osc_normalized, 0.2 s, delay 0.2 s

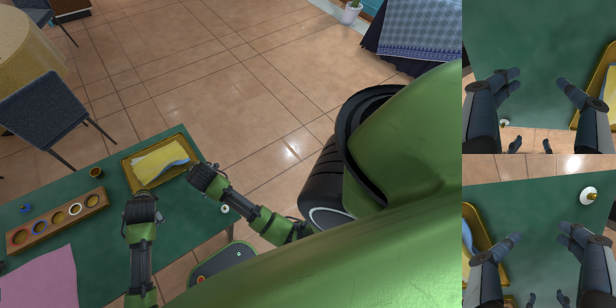R 419 -100 92, 0 0 -100, -100 0 0, 57, tips 0 -37 146, 12 37 147, -12 37 147. L 419 100 92, 0 0 -100, 100 0 0, 57, tips 0 37 146, 12 -38 147, -12 -37 147. Base. Head -32 60. Camera 88 -35 902, 42 -27 -87, -53 -85 0

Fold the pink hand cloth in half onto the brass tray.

[-0.003, -0.002, 0.000, 0.000, 0.000, 0.000, 0.05, 0.000, 0.000, 0.000, 0.000, 0.000, 0.000, 0.000, 0.000, 0.000, 0.000, 0.000, 0.000, 0.000, 0.000, 0.000, 0.05, 0.000, 0.000, 0.000, 0.000, 0.000, 0.000, 0.000, 0.000, 0.000, 0.000, 0.000, 0.000, 0.000, 0.000]
